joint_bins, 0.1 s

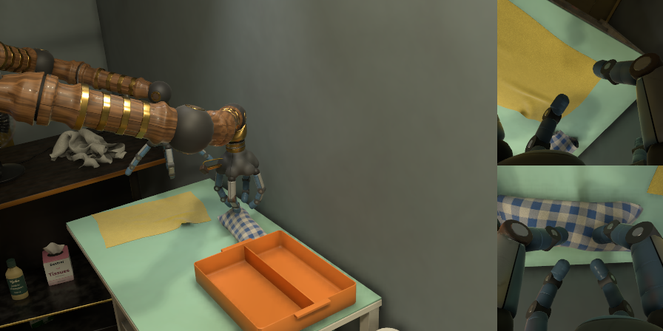R joints 17 68 -96 67 71 -76 12, 763 -22 97, 1 0 -100, 74 67 0, 50, tips 0 -35 179, 35 0 179, 0 35 179, -35 0 179. L joints 56 72 -106 92 71 -75 -66, 680 334 109, 0 -1 -100, 29 96 -1, 53, tips 0 37 179, 146 0 157, 0 -36 179, -146 0 157. Torso joints 484. Base. Camera 31 -1411 900, 44 80 -40, 86 -51 -7

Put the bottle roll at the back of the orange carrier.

132 127 127 137 125 126 133 65 128 128 128 128 128 128 128 128 128 128 128 128 128 128 128 128 128 128 128 70 128 128 128 128 128 128 128 128 128 128 128 128 128 128 128 128
